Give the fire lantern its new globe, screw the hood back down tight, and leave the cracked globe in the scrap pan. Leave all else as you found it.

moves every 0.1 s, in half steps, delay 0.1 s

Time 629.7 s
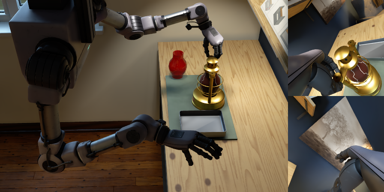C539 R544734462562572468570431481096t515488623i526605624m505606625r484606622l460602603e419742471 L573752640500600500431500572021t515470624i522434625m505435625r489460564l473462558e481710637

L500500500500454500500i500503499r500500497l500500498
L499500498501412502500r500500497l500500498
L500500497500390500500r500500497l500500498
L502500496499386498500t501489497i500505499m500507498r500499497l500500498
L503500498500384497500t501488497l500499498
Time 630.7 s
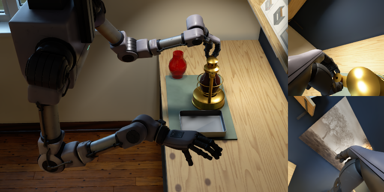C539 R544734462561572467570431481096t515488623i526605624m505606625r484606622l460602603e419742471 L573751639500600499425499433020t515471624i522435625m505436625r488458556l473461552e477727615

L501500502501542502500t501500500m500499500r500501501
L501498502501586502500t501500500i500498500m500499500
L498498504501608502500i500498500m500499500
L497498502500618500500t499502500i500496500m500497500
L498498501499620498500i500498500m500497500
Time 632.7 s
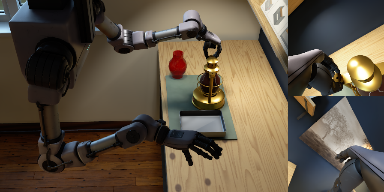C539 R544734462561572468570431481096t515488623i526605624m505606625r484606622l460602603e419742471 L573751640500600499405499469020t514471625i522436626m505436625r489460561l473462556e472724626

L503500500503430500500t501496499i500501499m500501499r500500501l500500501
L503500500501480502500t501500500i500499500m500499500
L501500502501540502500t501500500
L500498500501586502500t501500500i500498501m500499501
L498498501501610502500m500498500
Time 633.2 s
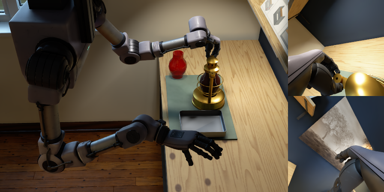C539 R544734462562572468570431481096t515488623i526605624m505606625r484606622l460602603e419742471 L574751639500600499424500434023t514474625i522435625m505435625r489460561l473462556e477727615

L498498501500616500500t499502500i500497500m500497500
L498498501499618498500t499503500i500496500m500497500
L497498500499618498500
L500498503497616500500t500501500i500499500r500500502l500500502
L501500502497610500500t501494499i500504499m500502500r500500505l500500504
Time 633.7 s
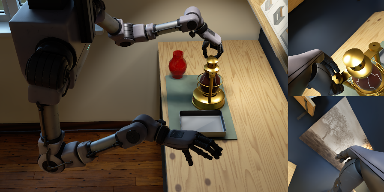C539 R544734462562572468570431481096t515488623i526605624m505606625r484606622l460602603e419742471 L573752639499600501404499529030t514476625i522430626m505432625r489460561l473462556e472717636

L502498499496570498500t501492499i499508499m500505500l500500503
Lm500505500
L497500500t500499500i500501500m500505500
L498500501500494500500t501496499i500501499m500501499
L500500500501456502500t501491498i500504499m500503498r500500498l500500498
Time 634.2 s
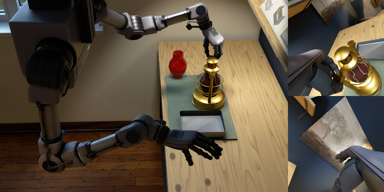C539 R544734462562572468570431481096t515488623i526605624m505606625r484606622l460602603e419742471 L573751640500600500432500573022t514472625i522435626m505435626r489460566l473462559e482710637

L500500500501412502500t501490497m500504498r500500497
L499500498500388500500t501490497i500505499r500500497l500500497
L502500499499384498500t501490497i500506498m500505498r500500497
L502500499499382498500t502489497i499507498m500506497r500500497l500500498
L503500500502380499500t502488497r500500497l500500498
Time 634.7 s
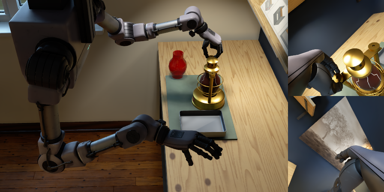C539 R544734462561572468570431481096t515488623i526605624m505606625r484606622l460602603e419742471 L573751640499600499401499511021t514471624i522435625m505435625r489460562l473462556e471719634

L503500500503382500500m500506498r500500497l500500498
L503498500503390500500t501491498i500504499m500504499
L503498500503430500500t500497499i500501500m500501500r500500501l500500501
L503498500501480502500t500499500i500499500m500499500r500500502
L501498502501542502500t501500500
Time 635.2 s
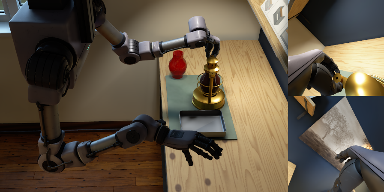C539 R544734462562572467570431481096t515488623i526605624m505606625r484606622l460602603e419742471 L574751639501600499432500427021t514472624i522436625m505436625r489460559l473462554e478728613

L500498500501588502500t501500500i500498500m500499500
L497500502500610500500t501500500i500498500m500498500
L498498501500616500500t500501499i500497500m500497500
L498498501499618498500
L498498501499620498500t500501500r500500501l500500501
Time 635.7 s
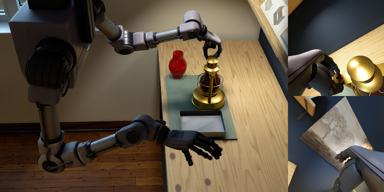C539 R544734462562572468570431481096t515488623i526605624m505606625r484606622l460602603e419742471 L573751640499600500401499487026t515474624i522433625m505433625r489460560l473462555e471723629

L498500501497620500500r500500503l500500502
L501498502497612500500i500501500m500501500r500500505l500500504
L502496499496570498500t500496500i500504500m500504500
Lt500495500
Li500504500m500504500r500500501
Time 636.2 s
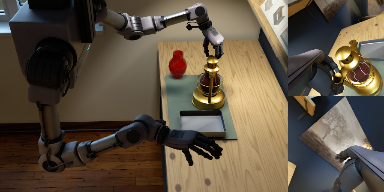C539 R544734462562572468570431481096t515488623i526605624m505606625r484606622l460602603e419742471 L574751640500600500430500571026t515474624i522433625m505434625r489460565l473462559e481710637

Lt501500500i500501500m500500501
Lt501495499i500502499m500503499l500500499
Lt501490498i500504499m500505498r500500497l500500497
L500502500500492500500t501491498m500504498
L500502500501454502500t501491498i500505499m500505498r500500497l500500498
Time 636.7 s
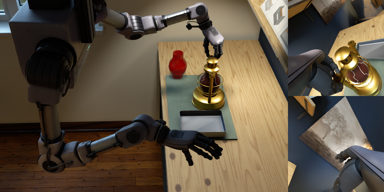C539 R544734462562572468570431481096t515488623i526605624m505606625r484606622l460602603e419742471 L573751640500600500431500572021t515471624i522435625m505435625r489460565l473462558e482710637

L500502500501412502500r500500497l500500498
L499502498500390500500t501490497m500505498l500500498
L502502499500382497500t501489497i500506498m500506498r500500497l500500498
L502502499502382499500t501488497m500507498r500499497l500499498
L503500500502384499500m500506498l500499498
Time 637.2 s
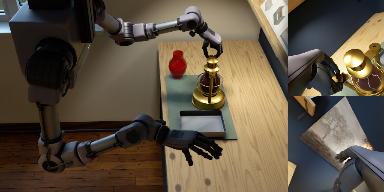C539 R544734462561572468570431481096t515488623i526605624m505606625r484606622l460602603e419742471 L573751640499600500400499509020t515471624i522435625m505436625r489460560l473462555e471719634

L503500500500382500500r500499498l500499498
L503500500500390500500t501490497i500504499m500504498
L503500500503430500500t500496499i500501500m500501500r500501500l500500501
L502500499503480500500t501500500i500499500m500499500r500501501
L498500501503540500500t501500500r500500501
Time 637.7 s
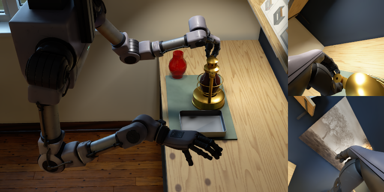C539 R544734462562572467570431481096t515488623i526605624m505606625r484606622l460602603e419742471 L574751639501600499431500427021t513472624i522436625m505436625r488459557l473461552e478727613

L498500501501586502500t501500500i500498500m500499500
L498498501500612500500t500501500m500499500
L498496501499616498500t500502500i500497500m500497500
L498496501499618498500i500498500m500498500
L500498500499616498500
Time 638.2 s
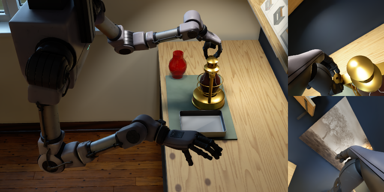C539 R544734462562572468570431481096t515488623i526605624m505606625r484606622l460602603e419742471 L573751640499600500401499489026t515474624i522433625m505434625r488459558l473461554e471722630

L501498502497620500500m500499500r500501502l500501502
L501498502497610500500t500497500m500501500r500501508l500501506
L500496500496570498500t500494500i500503500m500504500
hold
L497500500500504500500t500500499i500503500m500505500
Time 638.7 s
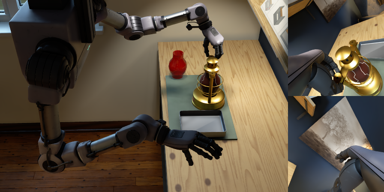C539 R544734462562572468570431481096t515488623i526605624m505606625r484606622l460602603e419742471 L573751640500600500430500572025t515473625i522433625m505434625r489460565l473462559e481710637

L500500500500494500500t501498499i500499500m500501499
L500502500501456502500t501493499i500501500m500503499r500500499l500500499
L500502500501412502500t501487497i500503499m500504498r500500497l500500497
L498502497500390500500t501486496i500506498m500505498
L501500494499384498500t502489497i499507498r500500497l500500498
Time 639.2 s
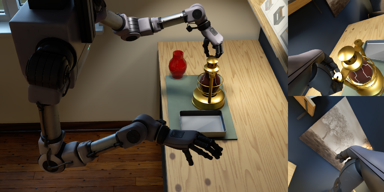C539 R544734462562572468570431481096t515488623i526605624m505606625r484606622l460602603e419742471 L573751640499600501413498549020t514470624i522433625m505436625r489460565l473462558e475714638

L504500495499382498500i499507498m500505498r500500497l500500498
L505500496500382497500t503489497r500500497l500500498
L504500499502382499500r500500497l500500498
L504498499502390499500t503491498i500504499m500503499
L505498496503430500500t501496499i500501500m500501500r500500501l500500501
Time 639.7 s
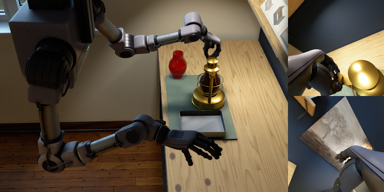C539 R544734462561572468570431481096t515488623i526605624m505606625r484606622l460602603e419742471 L573751640500600499414499450019t513470624i522435624m505438624r489460560l473462555e474726621

L503498498503482500500t500499500i500499500m500499500
L503498500501542502500t500501500i500499500m500499500
L500498500500586500500i500499500m500499500
L500498500500610500500t501501500i500499500m500499500
L499498498499618498500t500501500i500498500m500498500
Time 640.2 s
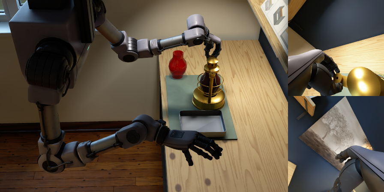C539 R544734462562572468570431481096t515488623i526605624m505606625r484606622l460602603e419742471 L574751640499600500414499449023t513472624i522433625m505436625r489460561l473462555e475726619

L499498498499616498500
L498498501499618498500
L500500503497616500500i500501500
L500500500497610500500t502498500i500500501m500499500r500500505l500501504
L499498498496570498500t502495500i500503500
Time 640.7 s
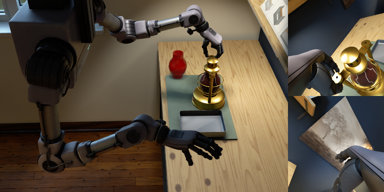C539 R544734462562572468570431481096t515488623i526605624m505606625r484606622l460602603e419742471 L573751640499600501412499548026t513473624i522431625m505433625r489460561l473462556e475714637

L500498497497526500500i500504500l500500503
L497500500t501500500i500505500
L500500500500494500500t500498499i500501500
L500500500500456500500t501492498i500502499m500503499r500500499l500500499
L500502500500412503500t501487497i500504499m500505499r500500497l500500497
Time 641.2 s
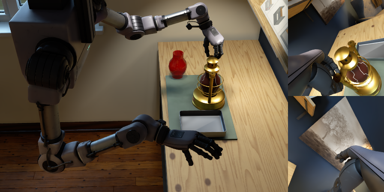C539 R544734462562572468570431481096t515488623i526605624m505606625r484606622l460602603e419742471 L573751640500600500431500572024t515472625i522434626m505432625r489460566l473462560e481710637

L500502497498388501500t501487496i500506498
L502500496499382498500t502489497i499507498m500505499r500500497l500500497
L503500498500382497500t502488497r500500497
L504500499502382499500l500500498
L503500500503382500500r500500497l500500498
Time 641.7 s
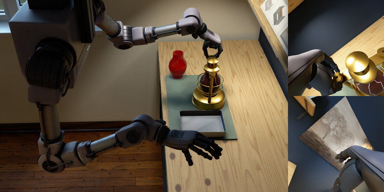C539 R544734462561572468570431481096t515488623i526605624m505606625r484606622l460602603e419742471 L573751640500600499401499489020t514469624i522434625m505435625r489460562l473462556e470722631

L503500500503390500500t502490497i500505499m500502499
L503498500503430500500t501496499i500501500m500501500r500500501l500500501
L503498500503482500500t500499500i500499500m500499500
L501500502501542502500t501500500i500499500m500499500
L501498502501586502500t501500500i500498500
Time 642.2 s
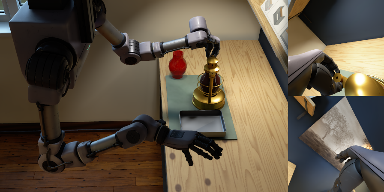C539 R544734462562572468570431481096t515488623i526605624m505606625r484606622l460602603e419742471 L574751639501600500431500427022t514471624i522434625m505435625r489460560l473462555e478728613

L497498502500608500500m500498500
L498498501500618500500t500501500i500498500m500498500
L498498501499618498500t499501499i500499500
L500498500497618500500
L500498503497616500500t500502500i500501500r500500502l500500501
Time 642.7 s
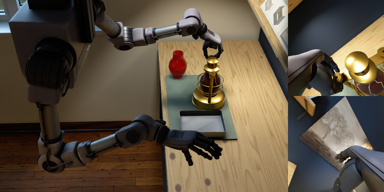C539 R544734462562572468570431481096t515488623i526605624m505606625r484606622l460602603e419742471 L573751639499600501400499510026t515473624i522431625m505432625r489460561l473462555e471720634

L501498502497610500500t501499500m500499500r500500505l500500504
L500498500498572497500t501497500i500504500
hold
Lt500501500i500504500
L500500500498500501500t500499500i500501500
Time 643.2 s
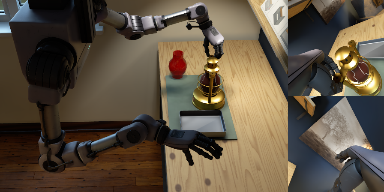C539 R544734462562572468570431481096t515488623i526605624m505606625r484606622l460602603e419742471 L573751640500600500431500573024t515472624i522434625m505431625r489460566l473462559e481710637

Lt501494499i500503499m500502500r500500499l500500499
L500500500r500500497l500500497
L500500500500492500500t501495499m500502500
L502500499501454502500t500496499i500503499r500500497l500500498
L500500497501414502500r500500497l500500498
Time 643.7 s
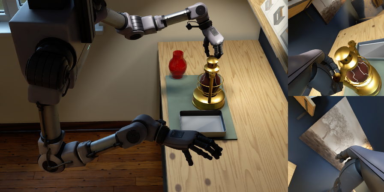C539 R544734462562572468570431481096t515488623i526605624m505606625r484606622l460602603e419742471 L573751640500600500430500571022t515471624i522434625m505433625r489460563l473462557e481710637

L499500496500392500500t501495499i500504500m500501500l500500498
L502500496499388498500t502494498i500505499m500502499r500499497l500499498
L504500499500386497500t501493499m500504499l500499498
L504500499502384499500t501492498r500499497l500499498
L504500499503382500500t501490498i500504499l500499498
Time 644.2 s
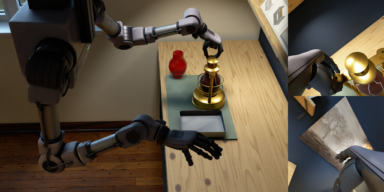C539 R544734462561572468570431481096t515488623i526605624m505606625r484606622l460602603e419742471 L573751639500600499400500490021t515470624i522436625m505434624r488459559l473462554e471722631

L506500501501392502500t501492498
L504500502503432500500t501497500i500501500m500501500r500500501l500500501
L501500502503482500500t501500500i500499500m500499500
L500500503501542502500t501500500
L498500504501588502500t500500499i500498500m500498500
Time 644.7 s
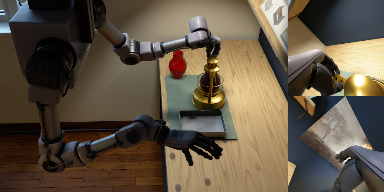C539 R544734462562572468570431481096t515488623i526605624m505606625r484606622l460602603e419742471 L574751639501600499431500428022t514472624i522436625m505434625r488458558l473461553e479727612

L498498504501610502500t500501500i500498500
L498498504500616500500i500498500
L500496503499618498500
L498498501499618498500m500501500
L498500501497618500500t500500499
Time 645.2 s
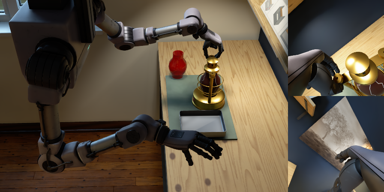C539 R544734462562572468570431481096t515488623i526605624m505606625r484606622l460602603e419742471 L574751639499600501400499510026t515474624i522433625m505432625r488458558l473461553e471719634

L501498502497612500500t500498500r500502508l500501506
L503496500497570500500t500496500i500499500m500504500
Ll500501505
L497500500500506500500t500501500m500504500
Lt500498499m500501500
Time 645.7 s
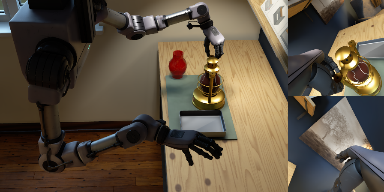C539 R544734462562572468570431481096t515488623i526605624m505606625r484606622l460602603e419742471 L574751640500600500432499574024t515472625i522432625m505435625r489460566l473462559e483710636

L500498500t501493498i500502500m500502499r500499499l500500499
L500498500498494501500t501491498r500500497l500500497
L500498500500454500500t500494499
L502498499500412500500m500504499r500500497l500500497
L499498496499388498500t500493499i500502500r500500497
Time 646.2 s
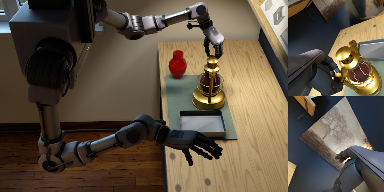C539 R544734462562572468570431481096t515488623i526605624m505606625r484606622l460602603e419742471 L574751640499600500425499566022t515471624i522433625m505435625r489460564l473462557e480711637

L502498496499382498500t502493498i500504499m500503499r500500497l500500498
L502498496499382498500t503491498i500504499m500503498r500500497l500500498
L505498496502382499500t503490497i500504499m500504498r500499497l500499498
L505498496502382499500t503488497i500504499l500499498
L505498496502388499500r500499498l500499498
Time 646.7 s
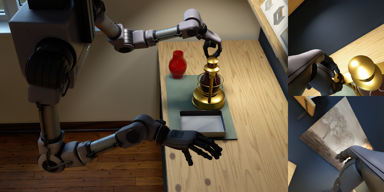C539 R544734462561572468570431481096t515488623i526605624m505606625r484606622l460602603e419742471 L573751640499600499404499471019t514470624i522434625m505437624r489460559l473462554e472724626

L503496498503426500500t503488497i500505499m500504499r500499498l500499498
hold
L503498500m500505498r500499499l500499499
Lr500499499
L503498500500500500500t502491498i500504499m500503499r500499500
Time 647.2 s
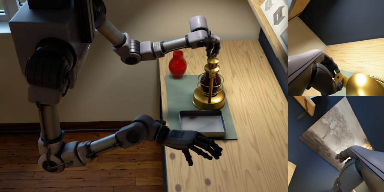C539 R544734462561572468570431481096t515488623i526605624m505606625r484606622l460602603e419742471 L574750640500600500433500426019t515469624i522434625m505437625r488458556l472460551e479727612

L503500500t501497500i500501500m500501500r500500501
L503502500500508500500t500500499i500499500m500499500
L504502499500538500500t500500499r500501500
L504502499500570500500i500498500m500499500
L501500502500590500500t501500500m500499500
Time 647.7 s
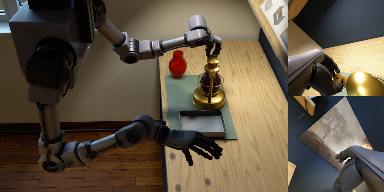C539 R544734462562572468570431481096t515488623i526605624m505606625r484606622l460602603e419742471 L575751639500600500421500439023t514472624i522433625m505436625r488458556l472460551e478727614

L500500500500594500500t500501500i500497500m500497500
L500500500499594498500i500499500
L498500501499596498500
L498500504497596500500i500502500
L500498503497596500500t500501500i500501500r500501502l500501502
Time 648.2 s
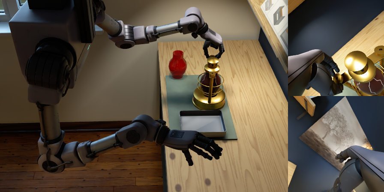C539 R544734462562572468570431481096t515488623i526605624m505606625r484606622l460602603e419742471 L574751639500600501402500518027t514474624i522431625m505433625r488458556l472460551e472720633

L500498500497594500500m500499500r500501505l500501504
L500500500500590500500t501499500i500501500m500501500r500501510l501502508
L500500500500556500500t501496500i500504500m500504500
Li500504500r500500504
L497502500498504501500t500501500i500505500m500504500
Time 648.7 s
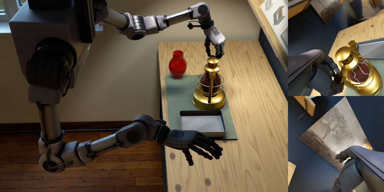C539 R544734462562572468570431481096t515488623i526605624m505606625r484606622l460602603e419742471 L575751640500600500434500575023t515473624i522434625m505435625r489460566l473463559e484710635

L497500500t500501500i500501500m500502500
L498498501t501495499i500502499
L498498501500494500500t501489498i500504499m500503499r500500497l500500498
L498498501501454502500t501488497i500506498m500504498
L500498500501410502500t501489497i499507498m500505497r500500497l500500497
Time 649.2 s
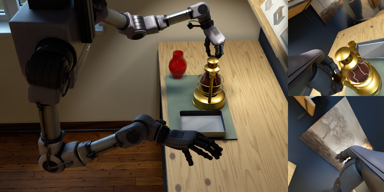C539 R544734462562572468570431481096t515488623i526605624m505606625r484606622l460602603e419742471 L574751640500600500431500572020t515471624i522435625m505436625r489460564l473462558e484709636

L499498498500390500500m500505498r500500497
L500498497499384498500l500500498
L503498498500382497500r500500497l500500498
L504496499502382499500l500500498
L503496500502380499500r500499497l500499498
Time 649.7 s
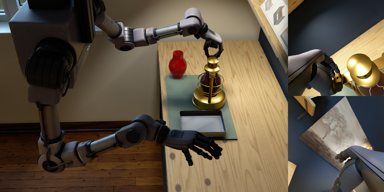C539 R544734462561572468570431481096t515488623i526605624m505606625r484606622l460602603e419742471 L574751640500600499402499482020t514471624i522435625m505437625r489460560l473462555e472721631

L503496500502390499500
L504496499503428500500r500499498l500499498
hold
L503496500
Lt503488497r500499499l500499499
